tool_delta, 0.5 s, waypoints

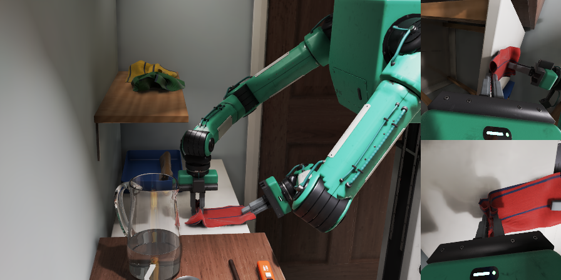R -24 595 1223, 1 100 1, 99 -1 10, 12. L 122 607 1243, -86 49 -9, -49 -87 -5, 4. Base. Camera 618, 1 30 96, 100 -2 0

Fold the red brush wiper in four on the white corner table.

R498480502500500500501 L500498501501500500501 B500500500
